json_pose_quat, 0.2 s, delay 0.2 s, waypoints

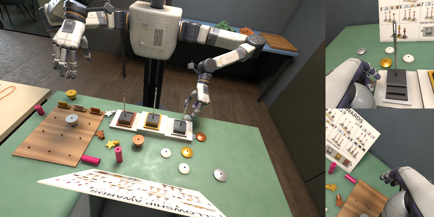R 617 -160 1112, 0 0 -100, 100 0 0, 96, tips 15 -12 123, 21 106 124, 4 106 125, -13 107 122, -28 104 102. L 494 268 893, 22 -40 -89, -89 -45 -2, 42, tips 15 -8 124, 15 -86 126, 6 -43 75, -10 -40 66, -21 -39 60. Base. Camera 1067 156 1417, -72 -2 -69, -14 98 12
{"right": {"position": [0.617, -0.160, 1.112], "rotation": [0.000, 0.707, 0.707, 0.000], "gripper": 0.096, "thumb": [0.015, -0.012, 0.123], "index": [0.021, 0.106, 0.124], "middle": [0.004, 0.106, 0.125], "ring": [-0.013, 0.107, 0.122], "little": [-0.028, 0.104, 0.102]}, "left": {"position": [0.494, 0.268, 0.893], "rotation": [0.115, 0.826, -0.513, 0.202], "gripper": 0.042, "thumb": [0.015, -0.008, 0.124], "index": [0.015, -0.086, 0.126], "middle": [0.006, -0.043, 0.075], "ring": [-0.010, -0.040, 0.066], "little": [-0.021, -0.039, 0.060]}, "base": [0.000, 0.000, 0.000]}

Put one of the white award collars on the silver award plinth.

{"right": {"position": [0.618, -0.160, 1.111]}, "left": {"position": [0.474, 0.276, 0.894], "rotation": [0.101, 0.868, -0.438, 0.211], "gripper": 0.030, "thumb": [0.015, -0.015, 0.124], "index": [0.015, -0.080, 0.126], "middle": [0.006, -0.043, 0.073], "ring": [-0.010, -0.040, 0.065], "little": [-0.021, -0.039, 0.059]}, "base": [0.000, 0.001, 0.000]}
